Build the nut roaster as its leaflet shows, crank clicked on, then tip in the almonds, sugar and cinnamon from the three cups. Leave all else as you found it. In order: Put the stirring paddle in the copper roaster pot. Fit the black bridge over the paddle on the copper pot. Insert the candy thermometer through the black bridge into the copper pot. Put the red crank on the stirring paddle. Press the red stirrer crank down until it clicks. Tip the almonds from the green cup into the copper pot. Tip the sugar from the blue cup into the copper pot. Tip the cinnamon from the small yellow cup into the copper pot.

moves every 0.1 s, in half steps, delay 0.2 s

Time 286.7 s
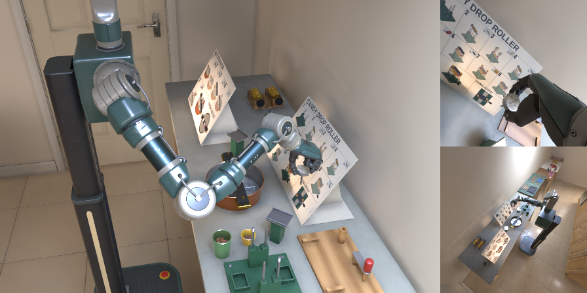C535 R561705516503600501596496529037t515520624i523572626m506572625r490542556l478541551e480683452

R412514578501492502500e487524518
R413512577501492502500
R413512577500492500500
R413512580500492500500
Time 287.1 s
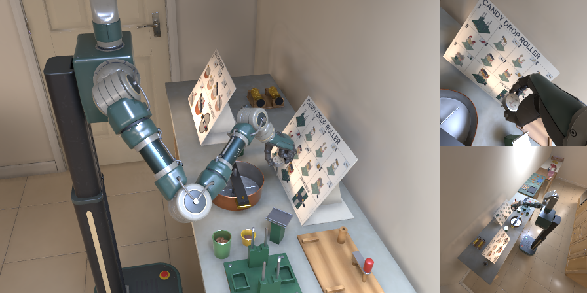C535 R543708532503600502594497534037t515520624i523572626m506572625r490542556l478541551e477688456

R412514578500492500500
R413512577500492500500
R415514576500492500500
R416512575500492500500
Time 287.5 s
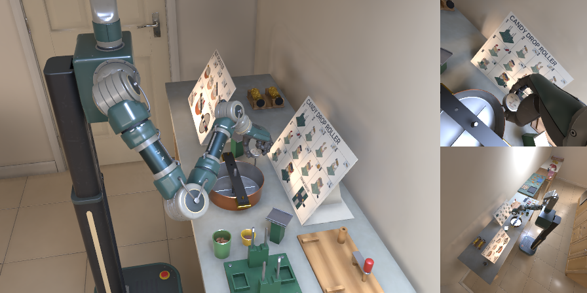C535 R526711547503600502592496539037t515520624i523572626m506572625r490542556l478541551e474695465

R427514566500494500500
R438516554500494500500
R464524532e490512516
R483530514e490506497
